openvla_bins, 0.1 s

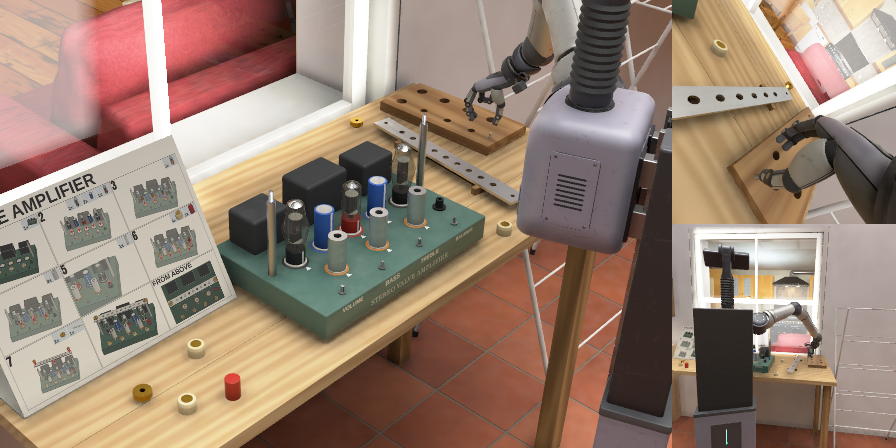R 319 -229 2226, -2 84 54, -86 -29 42, 38, tips 13 14 105, 20 65 105, 5 64 105, -8 34 55. Base. Camera 1080, 2 -84 -54

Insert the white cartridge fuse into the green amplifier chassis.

129 128 129 128 129 129 121 128 128 128 128 128 128 128 128 128 128 128 128 128 128 128
